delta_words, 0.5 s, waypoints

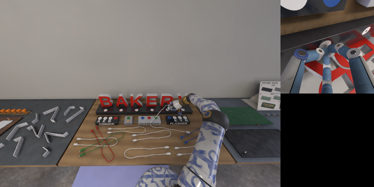R 282 653 668, -49 80 35, -72 -60 36, 2, tips 0 -4 142, 11 4 145, -11 5 144. Base. Camera 716, 0 58 82, 100 0 0

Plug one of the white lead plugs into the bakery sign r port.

R down 10 away 1 open 4t500506497i473491482m524489484 B500500500
